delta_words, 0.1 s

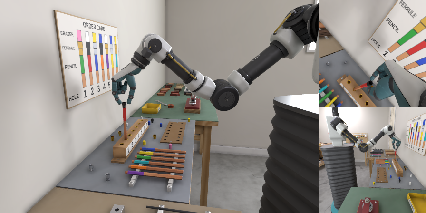R -132 172 729, 0 100 0, -100 0 -8, 8, tips 15 30 125, 16 62 125, 7 44 71, -10 40 63, -21 39 57. Base. Camera 1254, 0 26 97, 100 1 0

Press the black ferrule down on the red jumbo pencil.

R up 8 open 1t500501500i500500500m500500502r500500502l500500502 B500500500
